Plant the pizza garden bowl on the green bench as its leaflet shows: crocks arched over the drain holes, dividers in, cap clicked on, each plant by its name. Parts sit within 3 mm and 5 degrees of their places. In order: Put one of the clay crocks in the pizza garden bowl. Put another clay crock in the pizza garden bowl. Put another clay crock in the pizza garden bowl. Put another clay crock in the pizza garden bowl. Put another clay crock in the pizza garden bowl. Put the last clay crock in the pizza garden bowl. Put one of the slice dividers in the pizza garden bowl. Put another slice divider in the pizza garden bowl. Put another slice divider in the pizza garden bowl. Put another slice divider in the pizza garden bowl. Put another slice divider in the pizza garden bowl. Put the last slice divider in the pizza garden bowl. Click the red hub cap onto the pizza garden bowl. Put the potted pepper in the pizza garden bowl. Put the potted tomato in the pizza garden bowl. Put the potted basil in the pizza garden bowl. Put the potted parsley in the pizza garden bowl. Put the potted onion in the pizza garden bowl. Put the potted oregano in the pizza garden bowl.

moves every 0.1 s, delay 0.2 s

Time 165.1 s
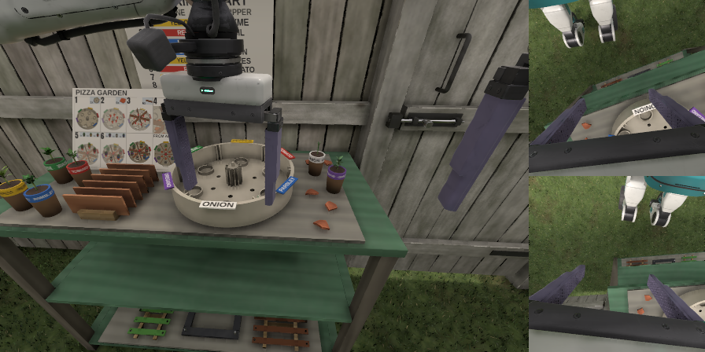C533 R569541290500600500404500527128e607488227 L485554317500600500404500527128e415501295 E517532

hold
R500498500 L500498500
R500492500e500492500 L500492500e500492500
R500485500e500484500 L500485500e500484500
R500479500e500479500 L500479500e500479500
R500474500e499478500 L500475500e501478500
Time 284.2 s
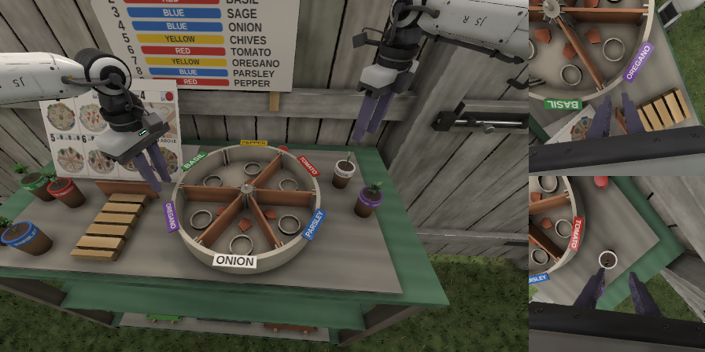C547 R565584364500600500581500558049e594518296 L428601337501600500468500405022e393519272 E495546

L452501515500485501500
L457503514500487501500
L463507511500488501500
L474511508501491501500
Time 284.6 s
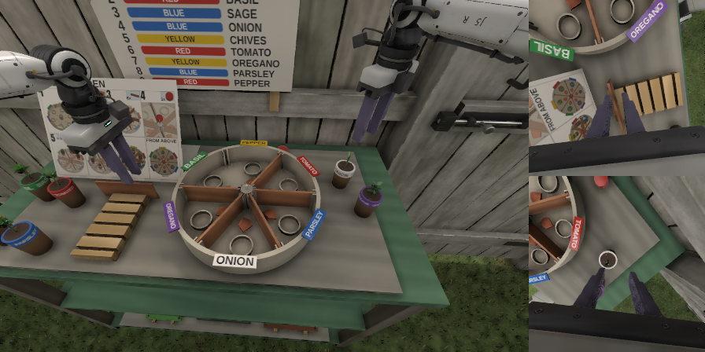C547 R565584364500600500581500558049e594518296 L408602342500600499490499401022e390522271 E495546

L485513505501495500500
L494509502
L499503501
hold
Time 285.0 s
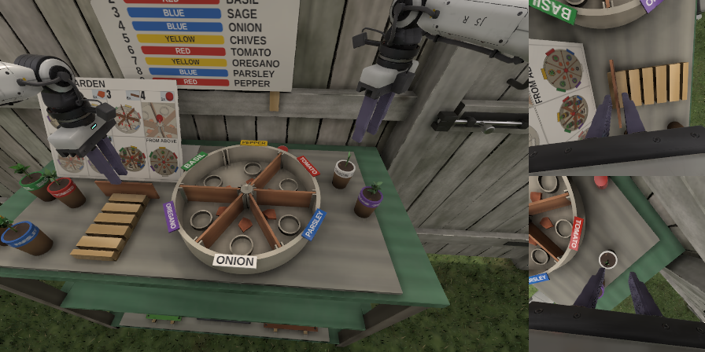C547 R565584364500600500581500558049e594518296 L402607344501600500497500400022e390526271 E495546

hold
L500508501
L499517501500501500500
L499522501
L499521501
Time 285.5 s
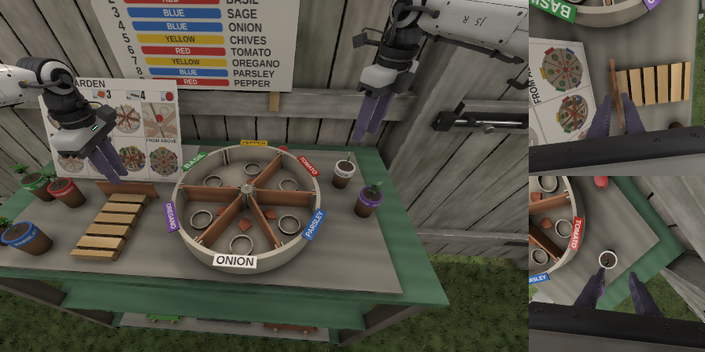C547 R565584364500600500581500558049e594518296 L402609344500600500496500400022e390527272 E495546

L500516500
L500512500
L500506500
hold
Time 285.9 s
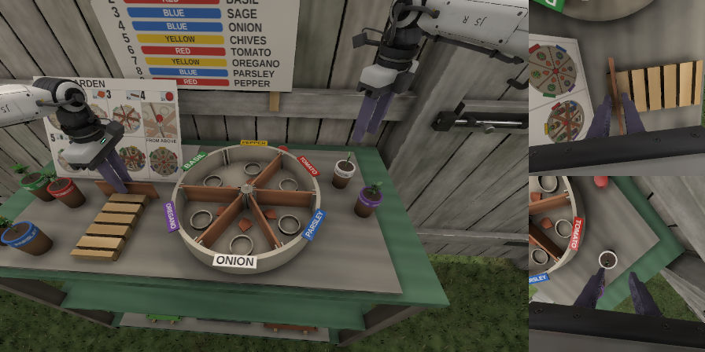C547 R565584364500600500581500558049e594518296 L402617345500600500496500400022e391531273 E495546

hold
L500500500500500500478
hold
hold
hold
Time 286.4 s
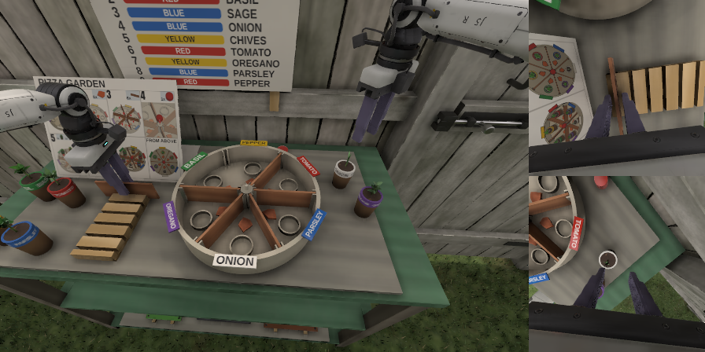C547 R565584364500600500581500558049e594518296 L402618345500600500496500400022e390531273 E495546

hold
hold
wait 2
L500487500e500490498
L501473500
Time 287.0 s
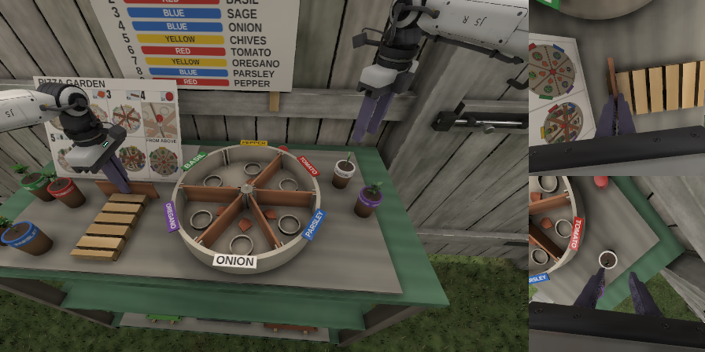C547 R565584364500600500581500558049e594518296 L402618345500600500496500400005e390531273 E495546

L503465501500501500500
L507465502500503500500
L518469504500507500500
L530474505500512500500
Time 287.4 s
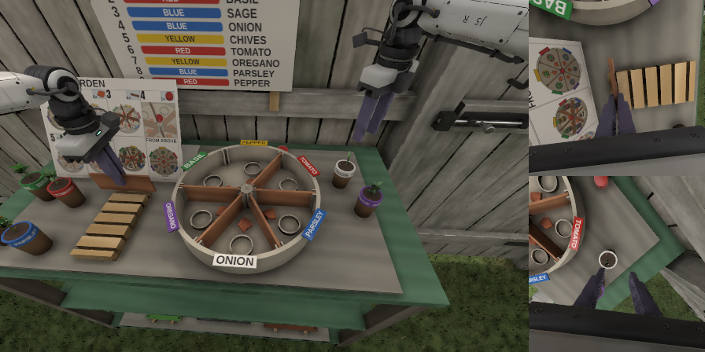C547 R565584364500600500581500558049e594518296 L403605345500600501494501400005e391524272 E495546

L539481507500516500500
L543486508500517500500
L544491508500517500500
L544493508500518500500
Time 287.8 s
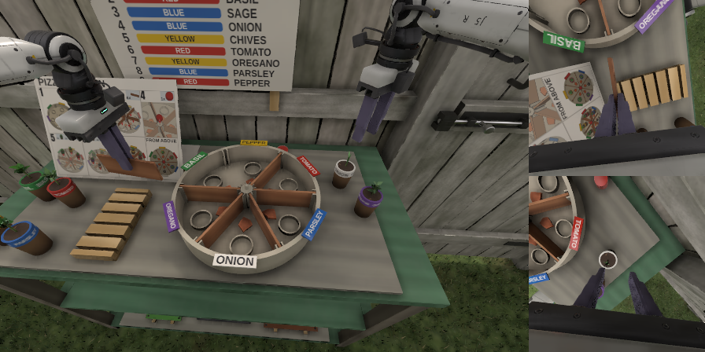C547 R565584364500600500581500558049e594518296 L417596348500600501475501403005e397520276 E495546

L544494508500518500500e528496516
L544493509500517500500
L544493509500517500500
L544494508500518500500
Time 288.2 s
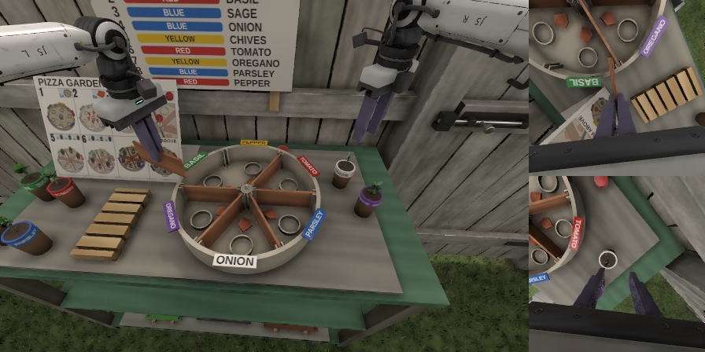C547 R565584364500600500581500558049e594518296 L438593352500600500448500415005e409519283 E495546

L544494508501518500500
L544495508501518500500
L543497508500517500500
L542499508500517500500
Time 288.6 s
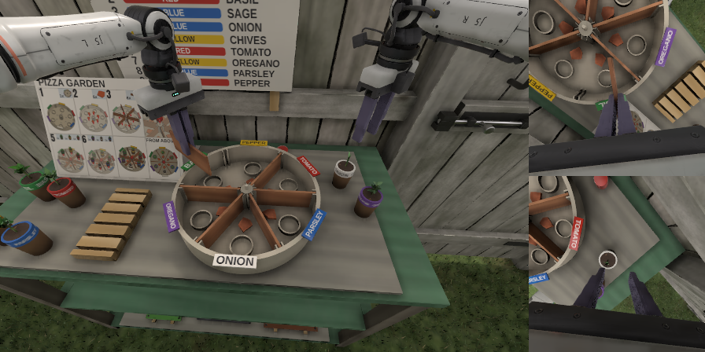C547 R565584364500600500581500558049e594518296 L455590355500600500429500430005e424520289 E495546

L538505507501515500500
L532511506501512500500
L520516505500508499500
L510518503500504499500
